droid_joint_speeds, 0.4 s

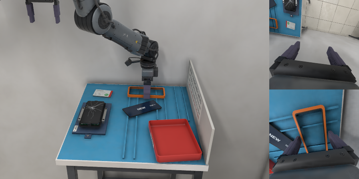R joints 12 8 35 48 2 -63 53, 388 -492 22, 0 -1 -100, 100 0 0, 94. L joints 15 -8 -45 98 11 -115 36, 387 -65 340, 0 0 -100, 0 100 0, 94. Torso joints 699. Base. Camera -737 -472 655, 87 3 -49, 4 -100 2

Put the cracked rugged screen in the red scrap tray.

[-0.23, -0.14, -0.02, 0.55, -0.08, -0.30, -0.10, 0.14, 0.00, 0.00, 0.00, 0.00, 0.00, 0.00, 0.00, 0.00, 0.000, 0.000, 0.000, 0.000]
